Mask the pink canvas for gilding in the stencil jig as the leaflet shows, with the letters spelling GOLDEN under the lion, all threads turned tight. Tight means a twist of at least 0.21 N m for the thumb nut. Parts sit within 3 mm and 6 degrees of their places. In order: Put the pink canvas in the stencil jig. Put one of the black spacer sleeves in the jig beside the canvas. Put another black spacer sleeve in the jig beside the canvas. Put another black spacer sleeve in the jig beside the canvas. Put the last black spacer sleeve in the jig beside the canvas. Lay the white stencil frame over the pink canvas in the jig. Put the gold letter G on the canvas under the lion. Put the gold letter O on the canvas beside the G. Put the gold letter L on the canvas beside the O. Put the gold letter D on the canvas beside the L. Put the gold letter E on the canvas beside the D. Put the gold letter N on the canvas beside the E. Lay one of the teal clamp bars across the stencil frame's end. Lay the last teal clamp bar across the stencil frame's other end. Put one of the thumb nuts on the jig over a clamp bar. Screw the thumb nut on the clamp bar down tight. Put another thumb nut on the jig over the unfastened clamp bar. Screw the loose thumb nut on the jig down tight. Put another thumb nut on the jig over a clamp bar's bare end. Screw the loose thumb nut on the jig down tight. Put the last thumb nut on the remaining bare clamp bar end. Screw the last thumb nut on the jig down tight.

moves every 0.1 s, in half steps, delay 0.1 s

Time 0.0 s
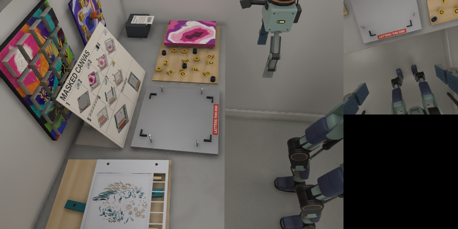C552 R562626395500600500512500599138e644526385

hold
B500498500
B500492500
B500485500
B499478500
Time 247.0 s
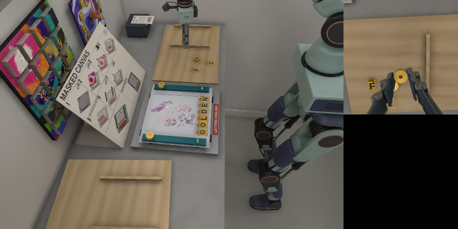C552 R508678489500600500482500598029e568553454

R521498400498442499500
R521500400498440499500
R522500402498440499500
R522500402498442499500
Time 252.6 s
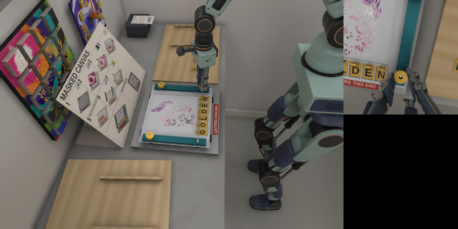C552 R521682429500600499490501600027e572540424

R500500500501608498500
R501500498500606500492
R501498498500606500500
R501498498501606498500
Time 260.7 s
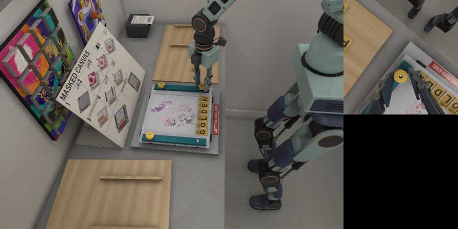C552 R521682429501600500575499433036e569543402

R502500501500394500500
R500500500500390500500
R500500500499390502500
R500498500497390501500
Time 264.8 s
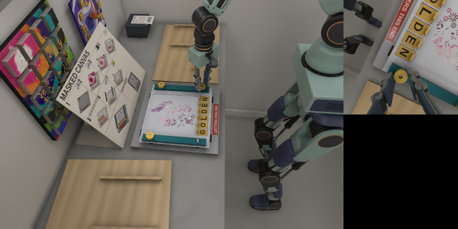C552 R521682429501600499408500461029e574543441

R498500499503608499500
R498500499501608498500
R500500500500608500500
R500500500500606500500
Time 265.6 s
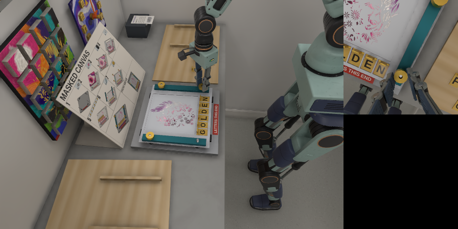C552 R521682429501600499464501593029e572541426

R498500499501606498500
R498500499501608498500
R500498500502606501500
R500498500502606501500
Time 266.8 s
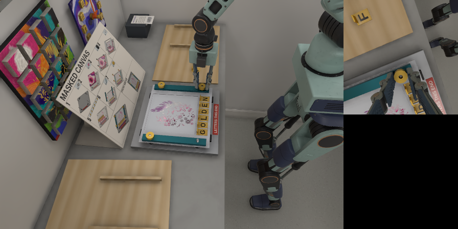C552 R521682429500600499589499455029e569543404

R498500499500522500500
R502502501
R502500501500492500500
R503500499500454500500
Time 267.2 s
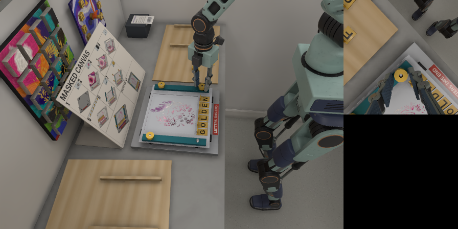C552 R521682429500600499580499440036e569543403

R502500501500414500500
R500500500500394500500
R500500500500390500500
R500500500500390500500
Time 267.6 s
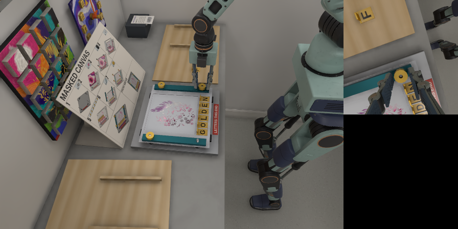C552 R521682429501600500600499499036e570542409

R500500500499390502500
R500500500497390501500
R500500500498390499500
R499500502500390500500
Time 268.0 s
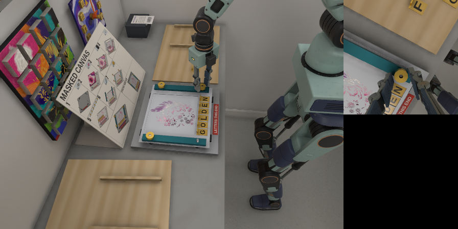C552 R521682429501600499569500573036e571541418

R500500500500392500500
R500500500500390500500
R500500500500392500500
R500500500498392499500
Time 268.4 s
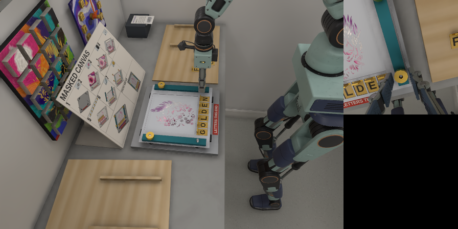C552 R521682429501600500493500600036e572541425

R502500501498392499500
R500500500499392502500
R500500500499390502500
R500500500500390500500
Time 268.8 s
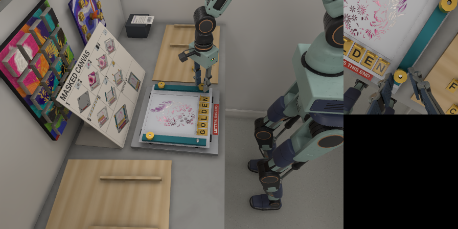C552 R521682429500600500423500563036e573541432

R500500500500390500500
R500500500498392499500
R500500500498392499500
R500502500500392500500
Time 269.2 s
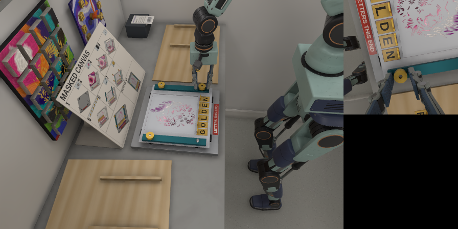C552 R521682429501600500401501486036e574543441

R501502498500390500500
R500500500498390499500
R499500502497392501500
R502500501499390502500
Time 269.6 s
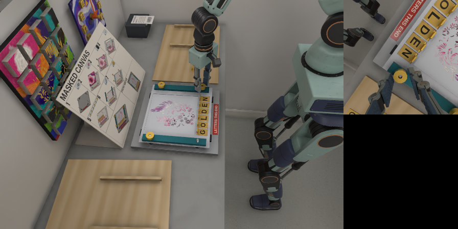C552 R521682429501600500443500418036e574546449

R503500499500390500500e505514534
R500500500500392500500
R498502499498398499484e504530553
R500502500498436499500
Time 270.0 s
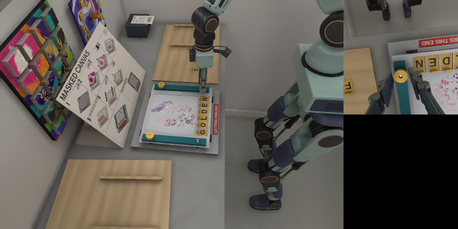C552 R521682429501600500521500402036e575550458

R499502502500480500500e502512520
hold
R500502500500500500500
hold
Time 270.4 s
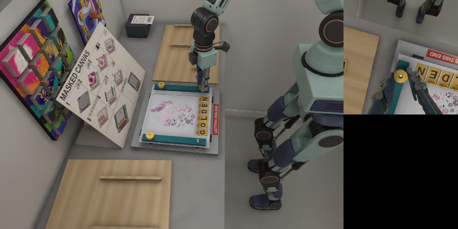C552 R521682429501600500539500408028e576552461

hold
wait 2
R500502500500546500500
R500502500500592500500
R500502500500610500500
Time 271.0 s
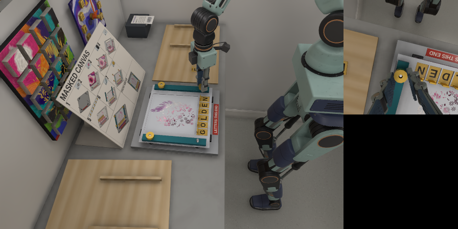C552 R521682429501600499517499401028e575550458

R500500500502608501500
R500500500503608499500
R500500500501608498500
R500500500501610498500
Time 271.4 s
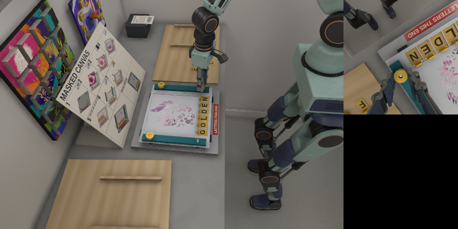C552 R521682429501600499440500420028e574546449

R500500500503610499500
R500500500503608499500
R500500500500608500500
R498500499500608500500
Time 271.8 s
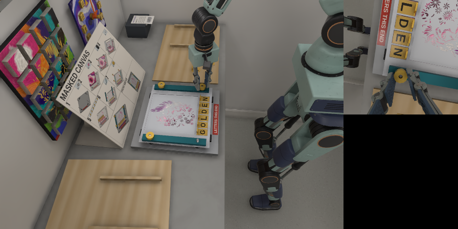C552 R521683429501600500401501489027e573543440

R498500499500608500500
R498500499503610499500
R498498499503608499500
R498498499500608500500
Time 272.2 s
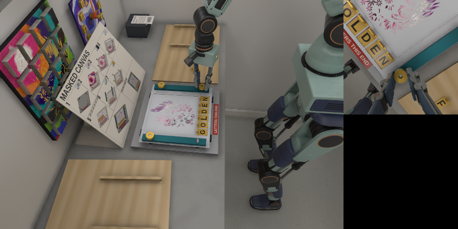C552 R521683429501600500424501565027e572541432

R498498499500608500500
R498498499500608500500
R498498499500608500500
R498498499500610500500
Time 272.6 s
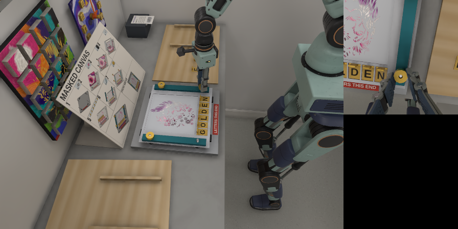C552 R521683429501600499495501600027e571541425

R498498499500608500500
R498498499503608499500
R498498499503610499500
R498498499500608500500
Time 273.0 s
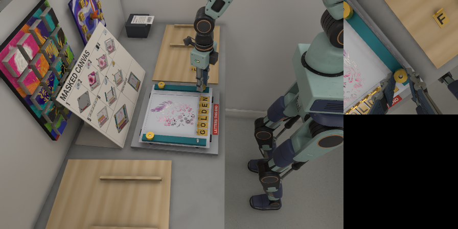C552 R521683429501600500569500572027e570541417

R498498499500608500500
R498498499500608500500
R500498500501608498500
R500498500501608498500
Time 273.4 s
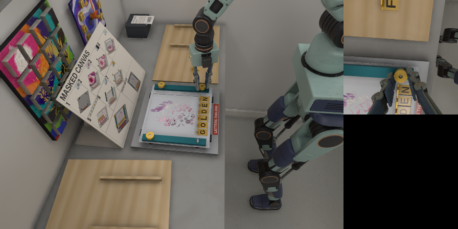C552 R521683429500600499600500499027e569542410

R500498500501600498510
R500498500501564498509
R500498500503524499500
hold
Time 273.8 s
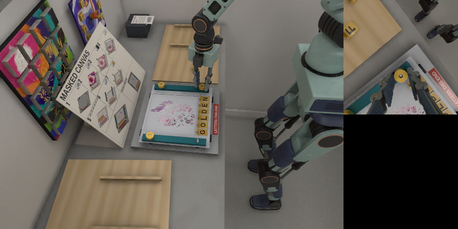C552 R521682429500600499583499444036e569543404

R502502501500492500500
R500502500500454500500
R500500500500412500500
R500500500500392500500
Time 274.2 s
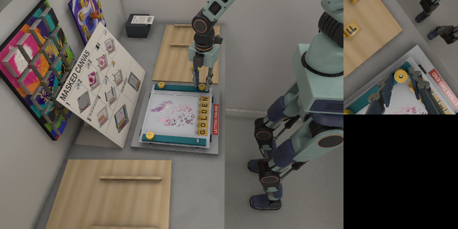C552 R521683429500600500593500464036e569542407

R500500500498390499500
R500500500498390499500
R500498500499392502500
R502500501499392502500
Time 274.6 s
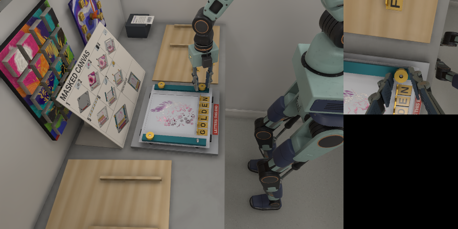C552 R521683429501600500590499544036e570541415

R502500501500390500500
R500500500500390500500
R498500499498392499500
R500500500498392499500
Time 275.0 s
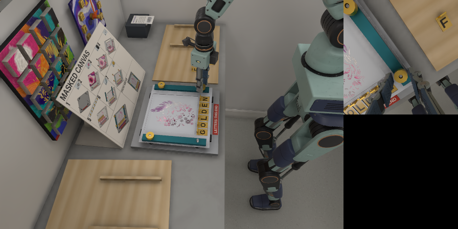C552 R521683429500600500529500596036e571541423

R499500502500390500500
R500500500500392500500
R501500498500390500500
R500500500498392499500
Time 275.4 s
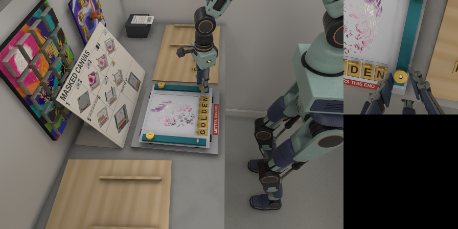C552 R521682429501600500449500586036e572541430

R502500501498392499500
R499500502499390502500
R500500500499392502500
R500500500500392500500
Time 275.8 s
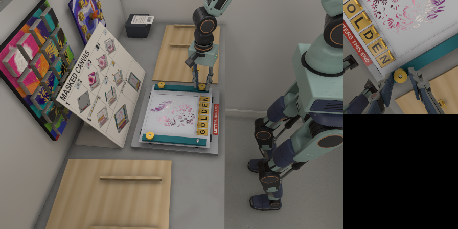C552 R521682429500600500402500522036e573542438

R500502500500392500500
R500502500498390499500
R502500501498390499500
R500500500500390500500
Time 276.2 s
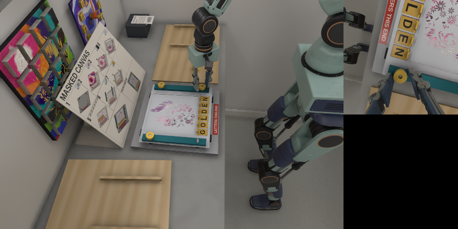C552 R521682429501600500417501444036e574545447

R501500498500390500500
R501500498498392499500
R499500502497390501500
R499502502499392502500
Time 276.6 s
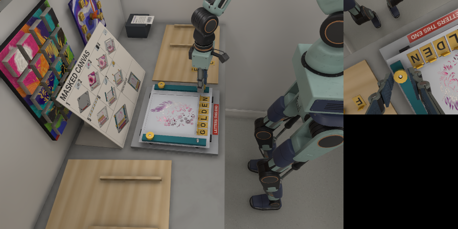C552 R521682429501600500485500401036e575549456

R500502500500398500484e506530551
R501502498500436500500
hold
hold
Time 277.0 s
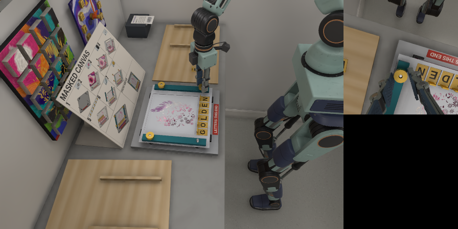C552 R521683429500600500543500410028e576553463

hold
hold
R500500500500500500490
hold
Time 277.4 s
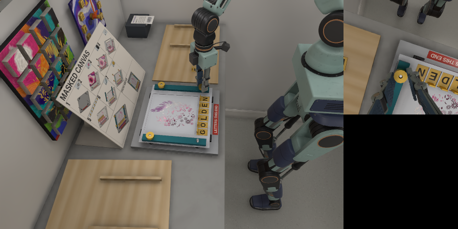C552 R521683429500600500543500410028e576553463

hold
R500500500500544500500
R500500500500590500500
R498500499500608500500
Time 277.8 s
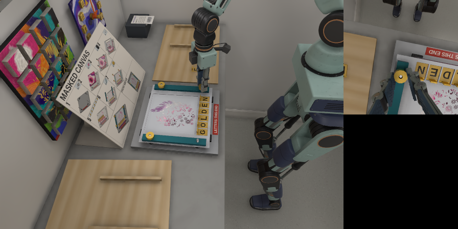C552 R521683429500600499512499401027e576551459

R498500499501608498500
R498500499501608498500
R498500499502608501500
R498500499502608501500
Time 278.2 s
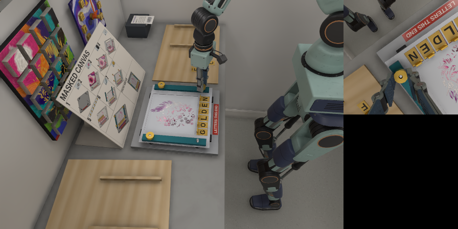C552 R521683429500600499436500423027e574547450

R498500499501610498500
R498500499501608498500
R498500499503608499500
R498500499503608499500
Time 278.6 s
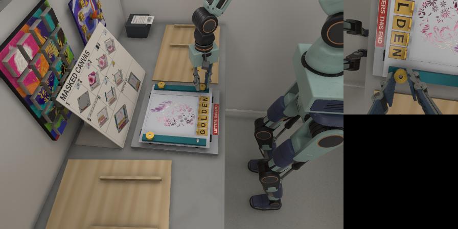C552 R521683429501600499400500494027e573544442

R498498499500608500500
R498498499500608500500
R498498499501608498500
R498498499501608498500
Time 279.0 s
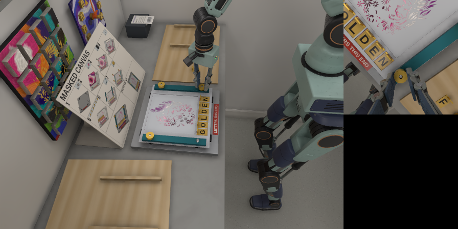C552 R521683429501600499427501569027e572542434

R498498499500608500500
R498498499502608501500
R498498499502608501500
R498498499500608500500
